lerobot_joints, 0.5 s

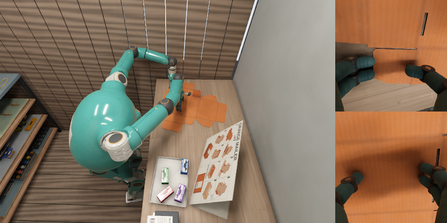R joints 118 -11 -83 34 -91 84 8, 480 220 20, 10 -8 -99, -48 -88 2, 94, tips 0 -56 146, 12 55 147, -12 55 147. L joints 61 91 -50 96 -79 75 -97, 459 425 6, -3 -15 -99, -45 -88 15, 44, tips 0 29 130, 12 -31 132, -12 -32 132. Torso joints 420. Base. Camera 203 -694 1030, 12 65 -75, 98 -20 -1
{"right_j1.pos": 117.8, "right_j2.pos": -10.9, "right_j3.pos": -82.8, "right_j4.pos": 33.6, "right_j5.pos": -90.9, "right_j6.pos": 84.3, "right_j7.pos": 7.7, "right_grip.pos": 75, "right_thumb_x.pos": 0.0, "right_thumb_y.pos": -56.0, "right_thumb_z.pos": 145.7, "right_index_x.pos": 11.5, "right_index_y.pos": 55.1, "right_index_z.pos": 146.7, "right_middle_x.pos": -11.5, "right_middle_y.pos": 55.2, "right_middle_z.pos": 146.7, "left_j1.pos": 60.9, "left_j2.pos": 91.0, "left_j3.pos": -49.6, "left_j4.pos": 95.7, "left_j5.pos": -79.1, "left_j6.pos": 75.2, "left_j7.pos": -97.4, "left_grip.pos": 35, "left_thumb_x.pos": 0.0, "left_thumb_y.pos": 29.2, "left_thumb_z.pos": 129.7, "left_index_x.pos": 11.5, "left_index_y.pos": -31.2, "left_index_z.pos": 131.8, "left_middle_x.pos": -11.5, "left_middle_y.pos": -32.1, "left_middle_z.pos": 131.6, "t1.pos": 420.1, "forward.pos": 0.0, "left.pos": 0.0, "turn_left.pos": 0.0}

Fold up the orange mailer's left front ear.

{"right_j1.pos": 116.8, "right_j2.pos": -10.5, "right_j3.pos": -83.6, "right_j4.pos": 35.0, "right_j5.pos": -91.7, "right_j6.pos": 82.7, "right_j7.pos": 8.6, "right_grip.pos": 75, "right_thumb_x.pos": 0.0, "right_thumb_y.pos": -56.6, "right_thumb_z.pos": 145.5, "right_index_x.pos": 11.5, "right_index_y.pos": 54.5, "right_index_z.pos": 146.4, "right_middle_x.pos": -11.5, "right_middle_y.pos": 54.8, "right_middle_z.pos": 147.9, "left_j1.pos": 62.6, "left_j2.pos": 93.1, "left_j3.pos": -48.0, "left_j4.pos": 98.4, "left_j5.pos": -76.8, "left_j6.pos": 77.9, "left_j7.pos": -95.5, "left_grip.pos": 21, "left_thumb_x.pos": 0.0, "left_thumb_y.pos": 29.3, "left_thumb_z.pos": 129.7, "left_index_x.pos": 11.5, "left_index_y.pos": -24.3, "left_index_z.pos": 129.1, "left_middle_x.pos": -11.5, "left_middle_y.pos": -24.0, "left_middle_z.pos": 130.5, "t1.pos": 419.5, "forward.pos": -0.1, "left.pos": 0.0, "turn_left.pos": 0.0}
